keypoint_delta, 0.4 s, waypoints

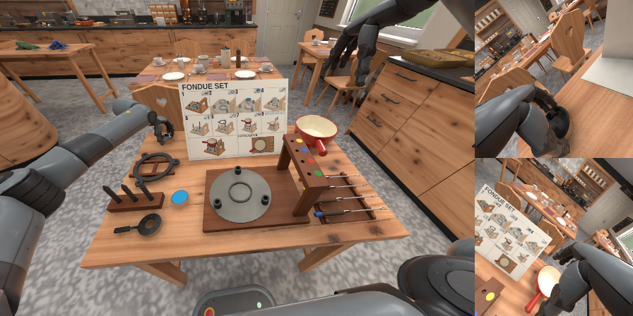R 260 127 420, 0 100 0, -13 0 99, 96, tips 17 -13 122, 29 106 123, 6 107 125, -18 107 121. L -340 466 601, 1 100 -1, -17 -1 -98, 67, tips 17 -5 123, 27 -90 125, 6 -89 125, -13 -41 67. Base. Camera 1286, 0 71 70, 100 0 0

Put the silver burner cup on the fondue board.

L500500500504500521496499480t499497500i500504500m500502500r500500500
